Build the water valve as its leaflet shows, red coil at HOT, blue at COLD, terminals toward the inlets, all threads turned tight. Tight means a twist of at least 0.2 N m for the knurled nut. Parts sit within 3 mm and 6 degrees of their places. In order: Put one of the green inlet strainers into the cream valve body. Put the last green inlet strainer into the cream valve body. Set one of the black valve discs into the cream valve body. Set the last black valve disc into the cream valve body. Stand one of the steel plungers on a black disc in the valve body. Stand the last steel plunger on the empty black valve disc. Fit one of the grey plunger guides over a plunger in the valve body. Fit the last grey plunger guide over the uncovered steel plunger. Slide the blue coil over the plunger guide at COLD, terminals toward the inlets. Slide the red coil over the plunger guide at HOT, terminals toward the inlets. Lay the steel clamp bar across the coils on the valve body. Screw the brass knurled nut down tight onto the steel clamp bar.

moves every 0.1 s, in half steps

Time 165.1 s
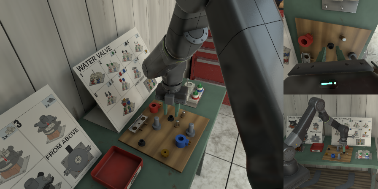C538 R520637392500600500594500466033e526508332

hold
hold
R499508499
R499520499
R501524499
R501520499
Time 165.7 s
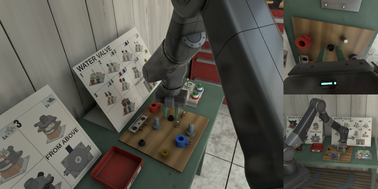C538 R520642392500600500594500466033e525511333

hold
hold
R500498497500498500467
R501500499
R501500499500500500500
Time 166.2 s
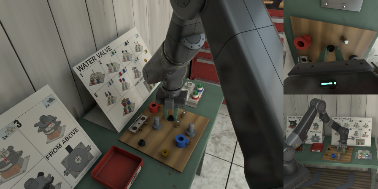C538 R520643392500600500594500467018e525512334

hold
hold
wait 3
R500484497
R501470501
R512454522
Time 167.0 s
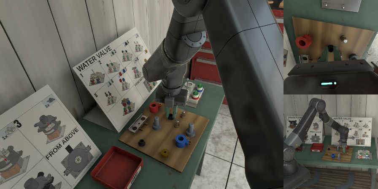C538 R520640392500600500594500467017e526510333

R526442548500498500500
R543438574500496500500
R552438591500494500500
R556440599500494500500
R557440601500494500500
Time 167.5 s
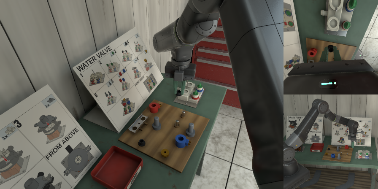C538 R531624413500600500596500471017e534512337

R559442602
R556452599501496499500
R549490588501494499500
R540532572
R523566543501498501500
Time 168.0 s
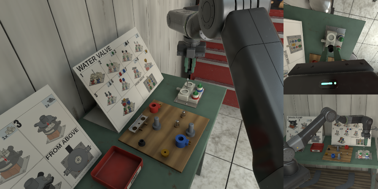C538 R546618438500600499597500475017e542530351

R509576517
R501558501
R499536499
R497516497
R498508496
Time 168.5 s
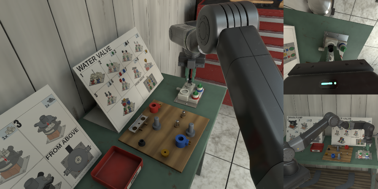C538 R547632441500600500597500475017e542538355

hold
hold
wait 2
R499504499
R499512499
R499514499
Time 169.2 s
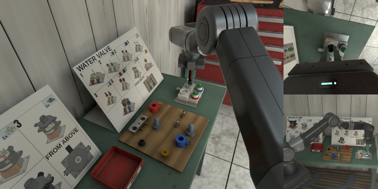C538 R547634441500600500597500475017e542539355

R500510497
R500508497
R500508497
R499506499
hold
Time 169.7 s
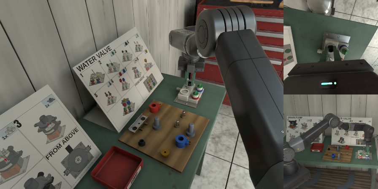C538 R547636441500600500597500475017e542541356

hold
R500500497500500500510
R500500497500500500507
hold
hold
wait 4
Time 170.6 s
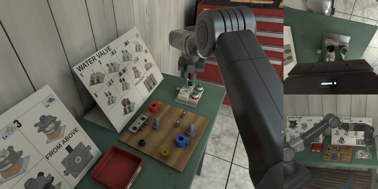C538 R547637441500600500597500475024e542541356

R497482497
R497466497
R495442493
R491426483500500500509
R473422459
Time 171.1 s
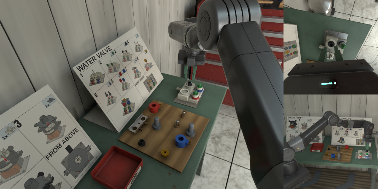C538 R546626440500600500597500475024e542534353

R453432433
R436462412
R429494403
R427512399
R427514399
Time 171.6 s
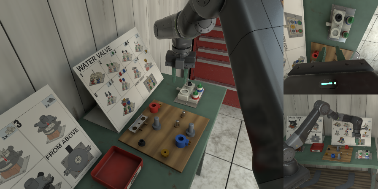C538 R529618417500600500597500475033e534512337

R430514398
R429514400500500500500
R429514400
R429514400
R429514400
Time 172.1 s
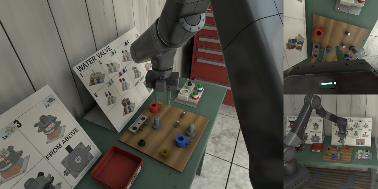C538 R509623390500600501597500475033e523501323

R429516400
R432520403
R438528411
R453540430
R468550452
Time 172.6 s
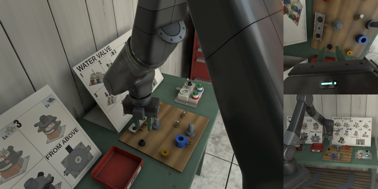C538 R492630366500600501597500475033e512498313

R485542475
R497526492
R501512499
R501506499
hold
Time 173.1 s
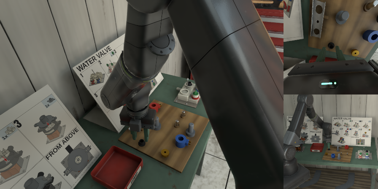C538 R490637363500600500597500475033e508502314

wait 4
R503498500
hold
hold
hold
R501510499
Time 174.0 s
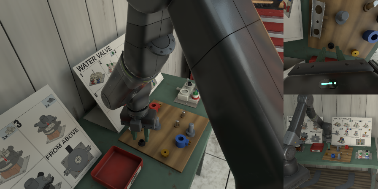C538 R490637363500600500597500475033e508502314

R501520499
R501524499
R501518499
R501510499
hold
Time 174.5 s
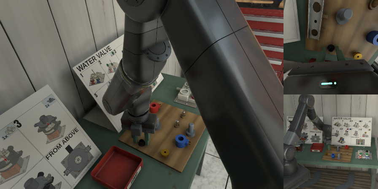C538 R490642363500600500597500475033e506505317

hold
R503498500500500500467
hold
R501500499
hold
hold
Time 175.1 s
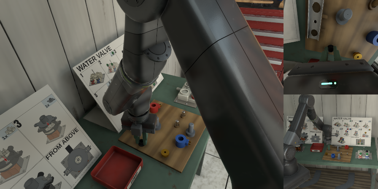C538 R490642363500600500597500475017e506505317

hold
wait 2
R501486499
R501468501
R507444507
R518430519
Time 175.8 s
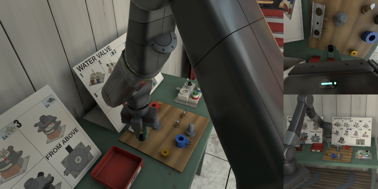C538 R491634364500600500597500475017e509501314

R539436549
R560454579
R572478596
R577494600
R577502600
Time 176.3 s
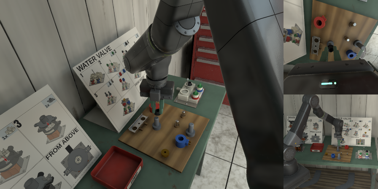C538 R508626387500600500597500475017e521501322

R578504598
R578504598
R577504600
R575504598
R574506594
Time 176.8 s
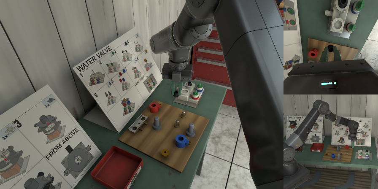C538 R529628415500600500597500475017e532513338

R565508583
R553510570
R532514542
R515514516
R503510503
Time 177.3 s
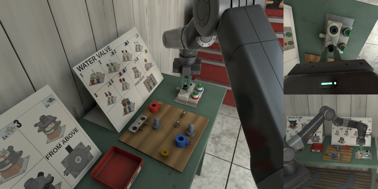C538 R540631428500600500597500475017e538525348

hold
hold
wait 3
R497500497
hold
R498498496
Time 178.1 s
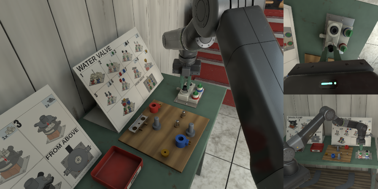C538 R539632428500600500597500475017e538526348

hold
hold
R499506499
R499512499
R500514497
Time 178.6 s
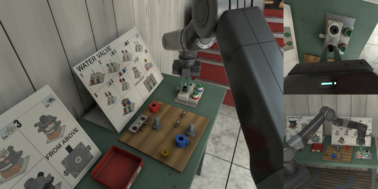C538 R539633428500600500597500475017e538526348

R501510499
R501510499
R500508497
R500504497
R499500499
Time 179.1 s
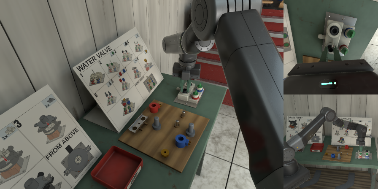C538 R539636428500600500597500475017e538528349

hold
hold
R500500497500500500510
R500500497500500500508
hold
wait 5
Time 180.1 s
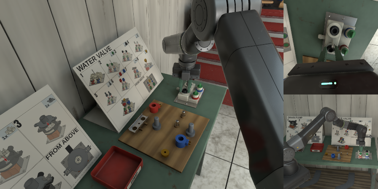C538 R539637428500600500597500475025e538528349

R499482499
R498470493500500500503
R493466466
R487472434
R480480403
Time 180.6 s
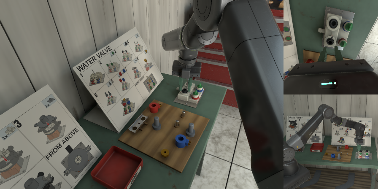C538 R538631421500600500597500475025e537519344

R478494385
R481504390
R483510409
R489514444
R495516473
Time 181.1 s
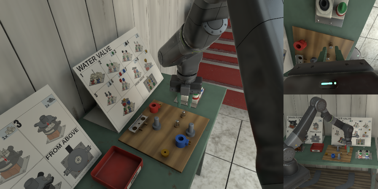C538 R533632396500600500597500475028e534506332

R500512492
R501506496
hold
hold
hold
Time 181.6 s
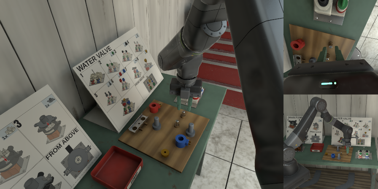C538 R533634395500600500597500475028e534506333

R500510500
R500520500
R501526499
R500524497
R500518497
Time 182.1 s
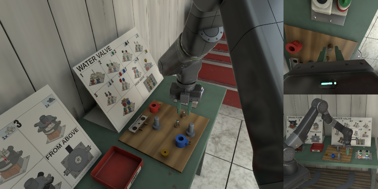C538 R533640395500600500597500475028e533510335

R499512499
hold
hold
R501498499500500500473
hold
hold
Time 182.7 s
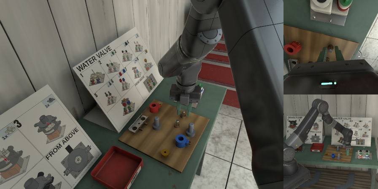C538 R533641395500600500597500475028e533511336

hold
hold
hold
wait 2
R500478497
R501456501
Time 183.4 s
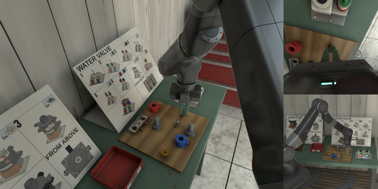C538 R533638395500600500597500475011e533510335

R507444522
R515442549
R524440581
R530440601
R535442607
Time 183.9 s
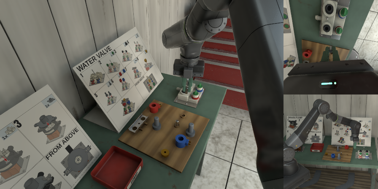C538 R539622415500600499597500475011e538510337

R533446606503500500500
R532464608
R530488601
R522530571
R512558541
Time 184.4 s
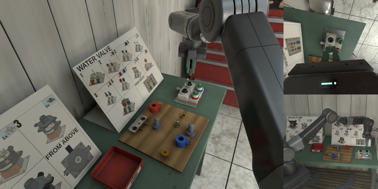C538 R547621440500600500597500475011e542530351

R505554515
R500532503
R497514497
R498506496
R500502497
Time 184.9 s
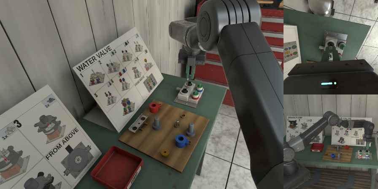C538 R547628441500600500597500475011e542536354

hold
hold
hold
R499504499
R499510499
R499514499
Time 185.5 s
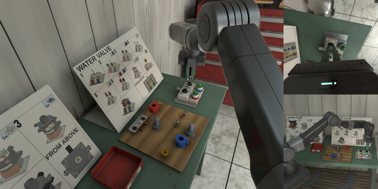C538 R547630441500600500597500475011e542537354

R499512499
R500514497
R500514497
hold
hold
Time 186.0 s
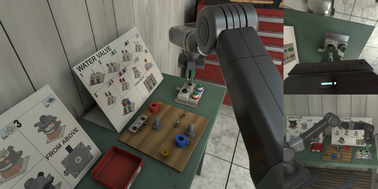C538 R547633441500600501597500475011e542539355

hold
R500498497500500500510
R500498497500500500508
hold
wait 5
R499476499
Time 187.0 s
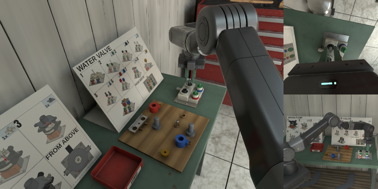C538 R547633441500600500597500475019e542539355

R498454496
R495436487
R489432471500500500509
R476448437
R464474405
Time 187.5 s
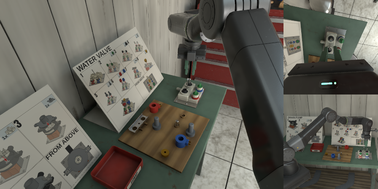C538 R544619434500600501597500475019e541525348

R460502390
R457520387
R457530387
R459530387
R459530387
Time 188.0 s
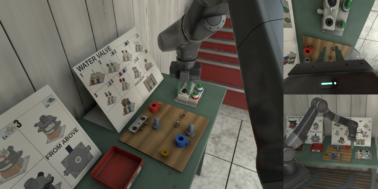C538 R533624405500600501597500475028e535506333

R460530393
R466530410
R475528429
R485524457
R493518480
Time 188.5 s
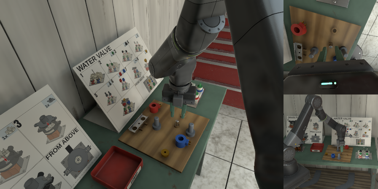C538 R525632383500600501597500475028e529501325

R500512494
hold
R500500500
hold
R500500497
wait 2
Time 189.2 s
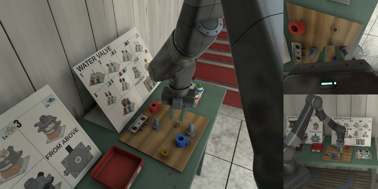C538 R524634383500600500597500475028e529502326

hold
hold
R503498500
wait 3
R499510499
R499520499
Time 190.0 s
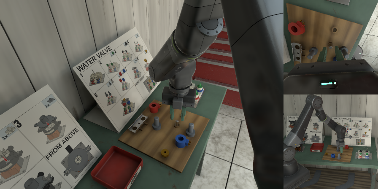C538 R525635383500600500597500475028e529502327

R499524499
R501524499
R501520499
R501512499
R500504497
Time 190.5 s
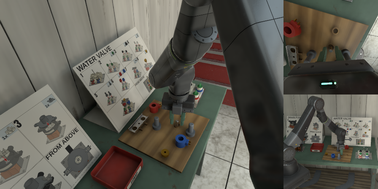C538 R525641383500600500597500475028e527506330

hold
hold
R501498499500500500473
hold
hold
hold
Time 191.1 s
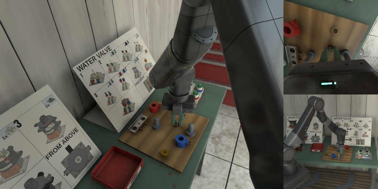C538 R525641383500600500597500475011e527506330

hold
hold
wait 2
R499478499
R502458504
R510452528
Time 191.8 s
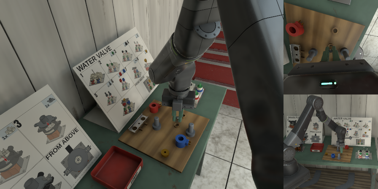C538 R525635384500600500597500475011e528503328

R520458559
R530466589
R538472610
R539476617
R538478616
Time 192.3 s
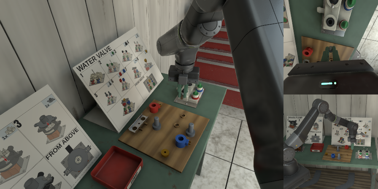C538 R534627411500600500597500475011e535510336

R533484603
R529492586
R518502554
R508510524
R500508506
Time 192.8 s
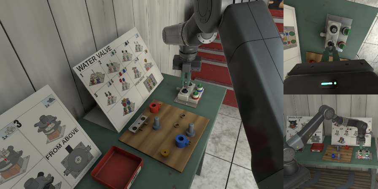C538 R539627428500600500597500475011e538523346

R500504500
hold
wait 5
R498496496
hold
R499498499
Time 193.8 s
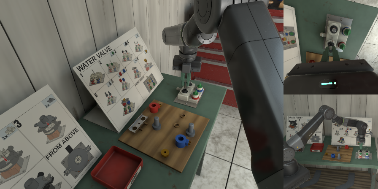C538 R539628428500600500597500475011e538523346

hold
R500500497
R500506497
R499512499
R499514499
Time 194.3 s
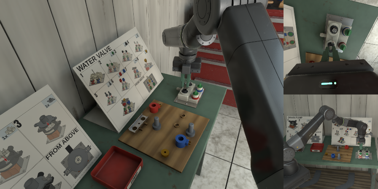C538 R539630428500600500597500475011e538525347

R499512499
R500512497
R500512497
R500508497
hold
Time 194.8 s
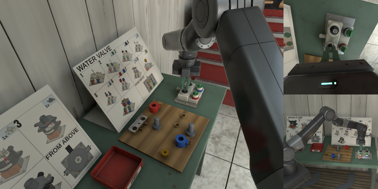C538 R539633428500600500597500475011e538526348

hold
R501500499500500500510
R501500499500500500508
hold
hold
hold
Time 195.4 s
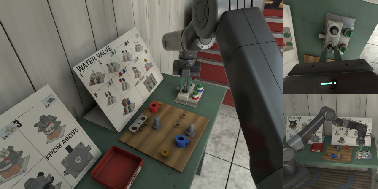C538 R539633428500600500597500475019e538527348

hold
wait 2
R499476499
R498456493500500500515
R497454468
R496466436
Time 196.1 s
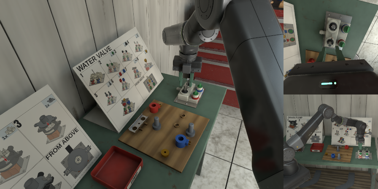C538 R539626424500600500597500475034e538521345

R493480407
R492490387
R492496379
R492498379
R493500380
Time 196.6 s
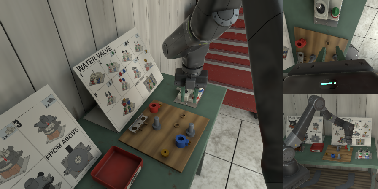C538 R537624393500600501597500475034e537501329

R495502384
R494506400
R495508422
R496512453
R499514480
